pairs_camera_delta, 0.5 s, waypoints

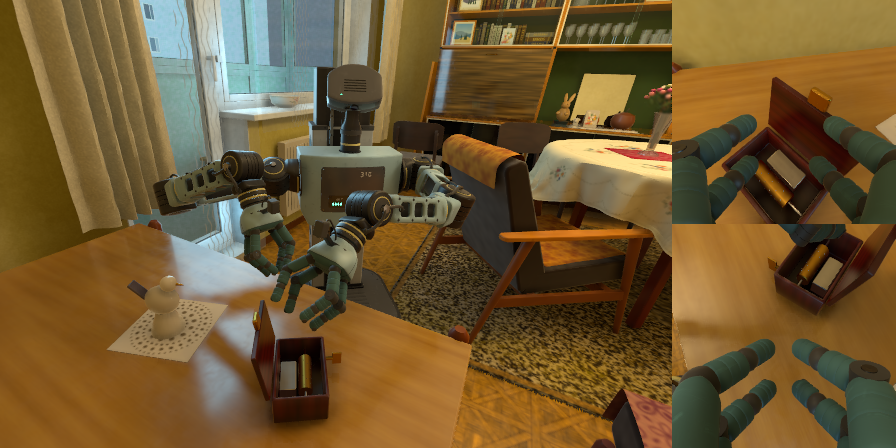R -125 89 661, 32 95 -3, -77 24 -59, 12, tips 19 -14 131, 19 14 131, -19 14 131, -19 -14 131. L -60 137 513, -55 76 -35, -77 -29 57, 49, tips 18 37 130, 19 -28 131, -19 -29 131, -19 29 131. Camera 1053, 4 -91 -42

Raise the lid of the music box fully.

R: position x=+0 y=+0 z=+0 grip=+1 thumb thumb_x=+0 thumb_y=+0 thumb_z=+0 index index_x=+0 index_y=+1 index_z=+0 middle middle_x=+0 middle_y=+0 middle_z=+0 ring ring_x=+0 ring_y=+0 ring_z=+0 | L: position x=+45 y=-37 z=+18 rotation rx=-0.1 ry=+0.0 rz=+0.0 grip=-7 thumb thumb_x=+0 thumb_y=-7 thumb_z=+1 index index_x=+0 index_y=-1 index_z=+0 middle middle_x=+0 middle_y=-1 middle_z=+0 ring ring_x=+0 ring_y=+1 ring_z=+0
